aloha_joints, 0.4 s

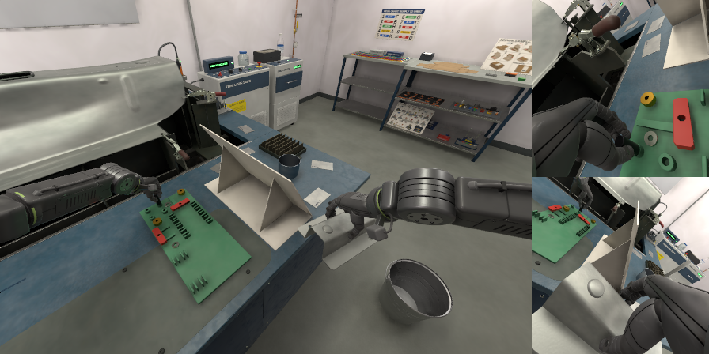R joints 117 68 -119 136 68 -51 46, 428 -179 937, 0 0 -100, 86 50 0, 48, tips 13 9 104, 21 70 105, 5 70 105, -8 36 47, -18 35 42. L joints 87 53 -111 68 78 -33 31, 647 397 803, 0 -1 -100, -100 -7 0, 8, tips 13 -28 104, 20 -48 105, 5 -50 105, -8 -34 48, -18 -34 43. Torso joints 652. Base. Head 0 40. Camera 140 0 1331, 76 0 -65, 0 -100 0
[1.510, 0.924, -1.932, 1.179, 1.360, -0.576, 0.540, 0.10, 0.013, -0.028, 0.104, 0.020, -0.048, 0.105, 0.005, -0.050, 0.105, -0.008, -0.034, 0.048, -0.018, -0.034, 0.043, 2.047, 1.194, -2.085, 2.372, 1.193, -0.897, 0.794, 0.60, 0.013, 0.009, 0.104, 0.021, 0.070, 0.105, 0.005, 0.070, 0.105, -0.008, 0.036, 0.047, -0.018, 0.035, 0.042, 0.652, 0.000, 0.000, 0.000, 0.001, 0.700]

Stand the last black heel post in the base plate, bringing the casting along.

[1.554, 0.947, -1.919, 1.215, 1.366, -0.626, 0.531, 0.00, 0.013, -0.040, 0.100, 0.019, -0.043, 0.103, 0.005, -0.044, 0.103, -0.009, -0.035, 0.047, -0.018, -0.035, 0.043, 2.052, 1.196, -2.082, 2.375, 1.199, -0.901, 0.793, 0.42, 0.018, 0.055, 0.086, 0.018, 0.046, 0.100, 0.005, 0.046, 0.098, -0.008, 0.036, 0.047, -0.018, 0.035, 0.043, 0.652, 0.000, 0.000, 0.000, 0.003, 0.699]
